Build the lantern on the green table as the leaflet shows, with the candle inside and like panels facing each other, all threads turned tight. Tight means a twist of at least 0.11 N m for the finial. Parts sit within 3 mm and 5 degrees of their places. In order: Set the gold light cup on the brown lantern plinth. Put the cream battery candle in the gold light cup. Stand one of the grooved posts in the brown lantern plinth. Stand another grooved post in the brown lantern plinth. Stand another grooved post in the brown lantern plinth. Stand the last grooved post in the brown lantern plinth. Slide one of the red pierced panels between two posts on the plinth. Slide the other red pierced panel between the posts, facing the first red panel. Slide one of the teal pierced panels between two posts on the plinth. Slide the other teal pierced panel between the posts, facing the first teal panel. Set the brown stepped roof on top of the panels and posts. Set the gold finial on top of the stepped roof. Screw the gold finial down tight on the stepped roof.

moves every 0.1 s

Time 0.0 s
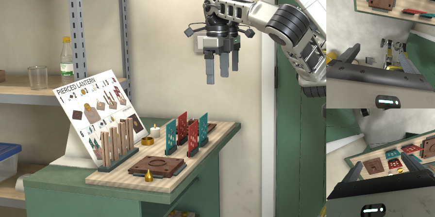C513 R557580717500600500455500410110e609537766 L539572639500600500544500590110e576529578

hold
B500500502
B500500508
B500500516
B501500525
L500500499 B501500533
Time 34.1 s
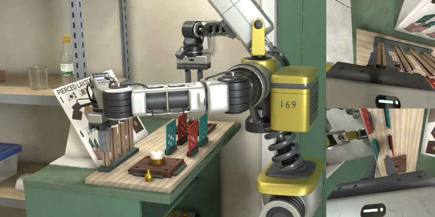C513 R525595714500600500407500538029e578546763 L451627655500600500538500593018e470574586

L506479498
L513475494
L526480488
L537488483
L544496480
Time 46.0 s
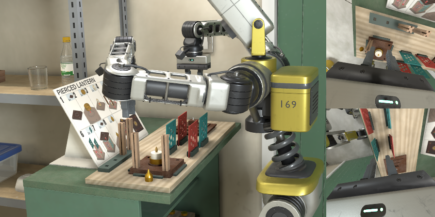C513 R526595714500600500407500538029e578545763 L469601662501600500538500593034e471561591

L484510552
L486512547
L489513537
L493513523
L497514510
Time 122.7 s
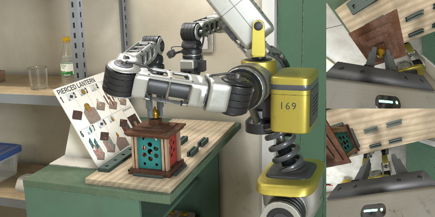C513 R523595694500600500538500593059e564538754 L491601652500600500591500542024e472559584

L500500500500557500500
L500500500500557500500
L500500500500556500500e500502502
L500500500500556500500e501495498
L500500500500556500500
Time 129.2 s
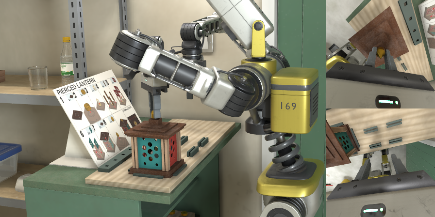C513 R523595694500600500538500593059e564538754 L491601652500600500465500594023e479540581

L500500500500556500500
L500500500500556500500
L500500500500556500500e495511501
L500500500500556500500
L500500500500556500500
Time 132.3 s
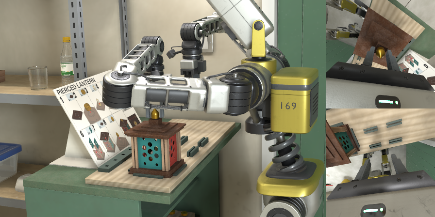C513 R523595694500600500538500593059e564537754 L491601652500600500401500513033e471566586

L500500500500498500500
L500500500500481500500
L500500500500459500500
L500500500500447500500e503483495
L500500500500445500500e504478493
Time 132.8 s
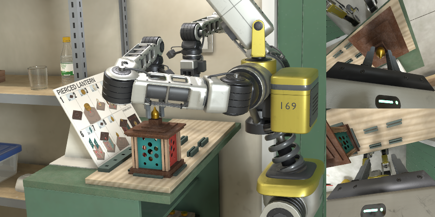C513 R523595694500600500538500593059e564538754 L491602652500600500407500464033e471562585

L500499500500444500500
L500500500500444500500
L500500500500444500500e503489498
L500500500500444500500
L500500500500444500500
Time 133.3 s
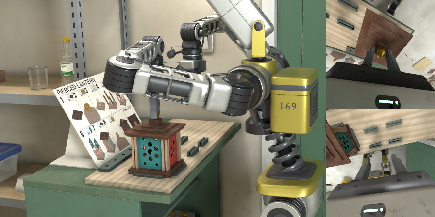C513 R523595694500600500538500593059e564538754 L491601652500600500493500400033e473556583

L500500500500444500500
L500500500500444500500e503489497
L500500500500444500500
L500500500500444500500
L500500500500444500500e504489498
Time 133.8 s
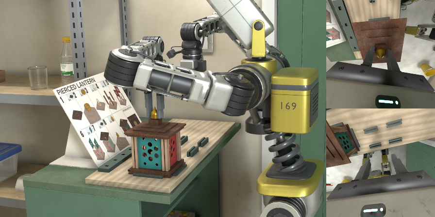C513 R523595694500600500538500593059e564538754 L491602652500600500582500443033e474551583

L500500500500443500500
L501499500500443500500
L501500500500444500500
L500500500500444500500
L500500500500444500500
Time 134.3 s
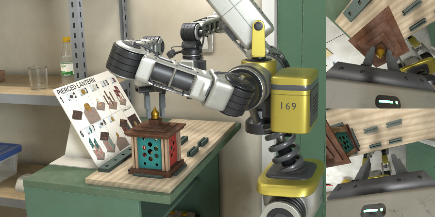C513 R523595694500600500538500593059e564538754 L491601652500600500595500533033e476546582

L500500500501444500500
L500500500501444500500
L500500499500444500500e506487498
L500500500500444500500
L500499500500444500500
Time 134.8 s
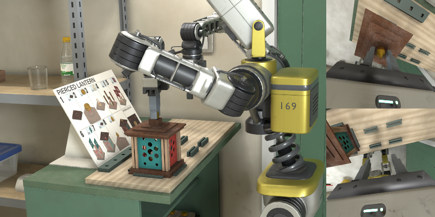C513 R523595694500600500538500593059e564538754 L491601652500600500510500599033e479541582

L500500500500444499500e507487500
L500500500500444500500
L500500500500444500500e511483500
L500500500500446500500
L500499500500463500500e509487500
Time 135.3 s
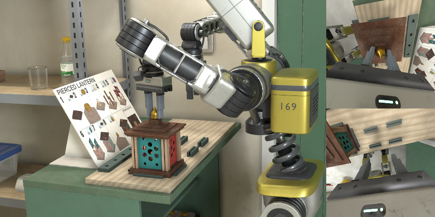C513 R523595694500600500538500593059e564538754 L491601652500600500422500563033e483533582

L500500500500484500500
hold
L500500500500500500467
hold
hold
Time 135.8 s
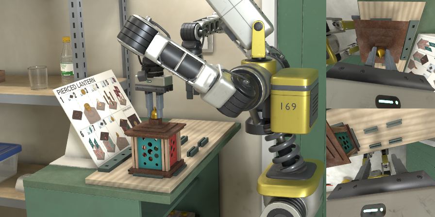C513 R523595694500600500538500593059e564538754 L491601652500600500418500557024e485531582

hold
L500500500501502500500
L500500500501519500500
L500500500500541500500
L500500500500553500500e492512500
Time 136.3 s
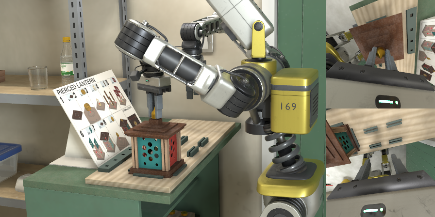C513 R523595694500600500538500593059e564538754 L491601652500600500446500584024e483534582

L500500500500555500500
L500500500500556500500
L500500500500556500500e493513500
L500500500500556500500
L500500500500556500500
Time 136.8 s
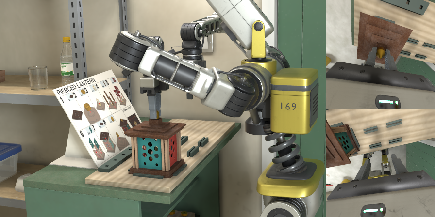C513 R523595694500600500538500593059e564538754 L491601652500600500544500590024e479541581

L500500500500556500500e494511500
L500500500500556500500
L500500500500556500500
L500500500500556500500e496510501
L500500500500556500500
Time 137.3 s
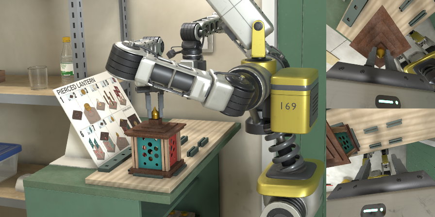C513 R523595694500600500538500593059e564538754 L491602652500600500600500508024e476547582

L500500500500556500500
L500500500500556500500e496510501
L500500500500556500500
L500500500500557500500
L500500500500556500500e497509501
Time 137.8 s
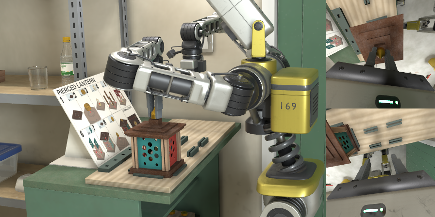C513 R523595694500600500538500593059e564538754 L491602652500600500565500424024e474553582

L500500500500556500500
L501500500500556500500
L500500500500556500500e498507502
L500500500500556500500
L500500500500556500500
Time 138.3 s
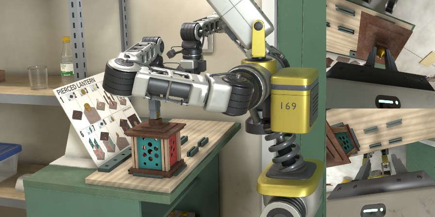C513 R523595694500600500538500593059e564538754 L491602652500600500459500409024e472557583

L500500500500557500500
L500500500500557500500e499506503
L500500500500556500500
L500500500500556500500
L500500500500554500500
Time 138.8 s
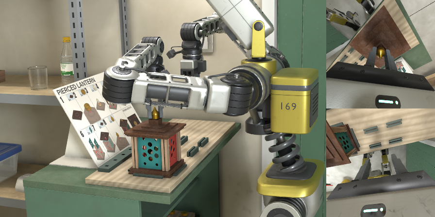C513 R523595694500600500538500593059e564538754 L491602652500600500401500489024e471562585

L500500500500537500500e499504501
L500500500500516500500
hold
hold
L500500500500500500510
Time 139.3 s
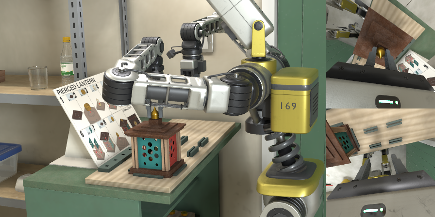C513 R523595694500600500538500593059e564538754 L491602652500600500401500512024e471563585

L500500500500500500509
L500500500500498500500
L500500500500481500500
L500500500500460500500
L500500500500447500500e502491497
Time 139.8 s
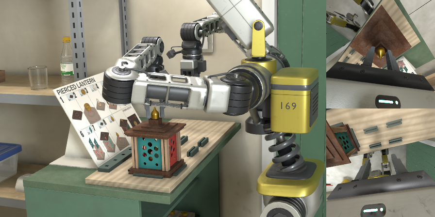C513 R523595694500600500538500593059e564538754 L491602652500600500403500474033e471563585

L500500500500444500500
L500499500500444500500
L500499500500444500500e502490498
L500500500500444500500
L500500500500444500500
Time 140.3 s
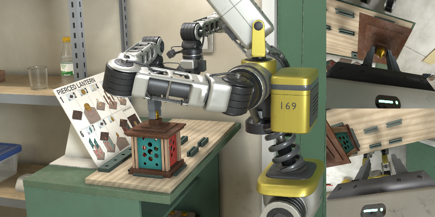C513 R523595694500600500538500593059e564538754 L491602652500600500473500404033e472558584

L500500500500444500500e503490498
L500500500500443500500
L500500500500443500500
L500500500500444500500e503490498
L500500500500444500500
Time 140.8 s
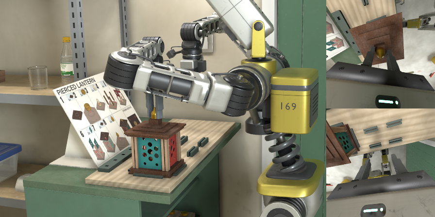C513 R523595694500600500538500593059e564538754 L491602652500600500562500421033e474553583

L501500500500444500500
L500500500500444499500e504489498
L500500500500444500500
L500500500500444500500
L500500500500444500500e504489498
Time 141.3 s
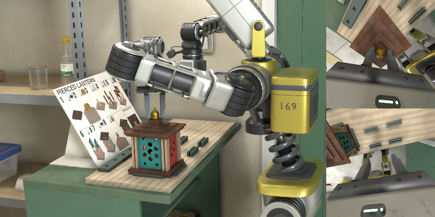C513 R523595694500600500538500593059e564538754 L491602652500600500597500523033e476547582

L500500500500444500500
L500500500500444500500
L500500500500444500500e506487498
L500499500501444500500
L500499500501444500500
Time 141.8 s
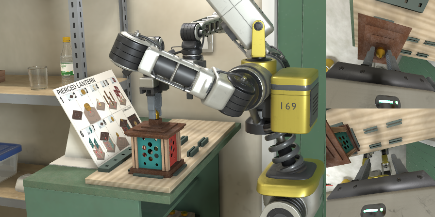C513 R523595694500600500538500593059e564538754 L491601652500600500530500595033e479541582

L500500500500444500500e506488499
L500500500500444499500
L500500500500444500500e508486500
L500500500500444500500
L500500500500445500500
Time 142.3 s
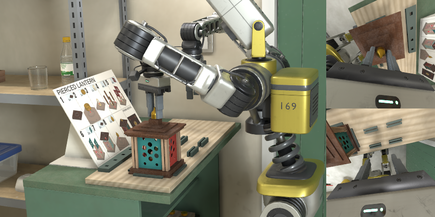C513 R523595694500600500538500593059e564538754 L491602652500600500433500574033e482534582

L500500500500462500500e507489501
L500500500500484500500
hold
L500500500500500500467
hold
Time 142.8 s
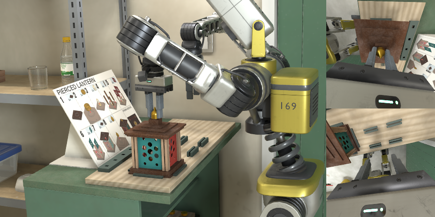C513 R523595694500600500538500593059e564538754 L491602652500600500417500556024e484531582

hold
hold
L500500500500502500500
L500500500500519500500
L500500500500541500500
L500500500500553500500e492513498
